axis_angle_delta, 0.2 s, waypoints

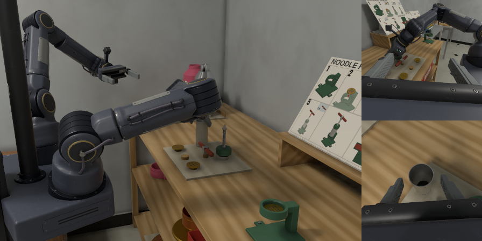R 635 -15 118, 68 23 -70, 32 -95 0, 74. L 428 216 285, 7 -99 -13, -100 -6 -5, 110. Base. Camera -262 -1044 546, 59 75 -30, 79 -61 0

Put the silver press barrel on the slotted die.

right position: 1.2 0.4 -2.5; rotation: 0.25 -0.80 0.54 0.1
left position: 0.0 0.0 0.0; rotation: 0.35 -0.92 -0.17 0.1
base: 0.0 0.0 0.0
